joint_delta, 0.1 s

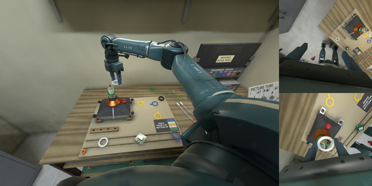R joints 101 29 -96 62 -81 94 111, 586 -212 285, 0 0 -100, -97 -23 0, 53. L joints 146 11 -139 47 -31 108 -159, 500 181 564, 0 0 -100, 0 -100 0, 110. Torso joints 421. Base. Head -34 39. Camera 100 -49 581, 64 -44 -62, -57 -82 0

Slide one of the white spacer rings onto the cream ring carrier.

R491433503424498499476498 L500499500499500500500500 B500500500 E500500
